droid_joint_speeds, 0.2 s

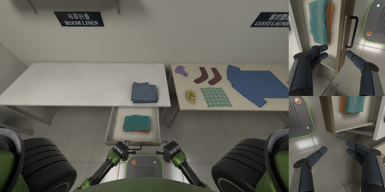R joints -30 -39 120 6 -91 32, 225 -161 912, 47 -1 -88, 88 -2 47, 49, tips 0 -34 145, 12 33 147, -12 33 147. L joints -36 -36 113 6 -85 33, 237 140 883, 50 -2 -87, -87 3 -50, 45, tips 0 32 146, 12 -31 146, -12 -31 147. Torso joints 807. Base. Head 0 55. Camera 99 -2 1803, 58 0 -82, 0 -100 0

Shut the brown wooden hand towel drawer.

[0.01, 0.00, 0.00, 0.00, 0.00, -0.01, 0.61, 0.000, 0.000, 0.000, 0.000, 0.000, 0.000, 0.000, 0.000, 0.000, 0.00, 0.00, 0.00, 0.00, 0.00, 0.00, 0.64, 0.000, 0.000, 0.000, 0.000, 0.000, 0.000, 0.000, 0.000, 0.000, 0.000, -0.235, -0.070, -0.04, 0.00, 0.00]
